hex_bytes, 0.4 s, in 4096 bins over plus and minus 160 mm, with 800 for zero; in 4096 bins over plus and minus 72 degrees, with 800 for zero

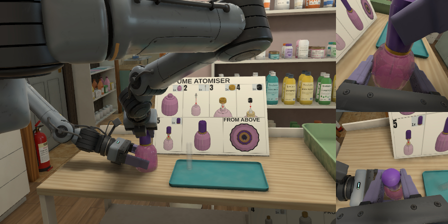R -85 295 915, 3 66 75, 100 0 -4, 37. L -82 386 914, 94 31 -11, -12 0 -99, 75. Base. Camera 420, -1 24 97, 100 4 0

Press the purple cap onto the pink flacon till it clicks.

83D7FA7D1800800800B778008008008008008004F2800800800
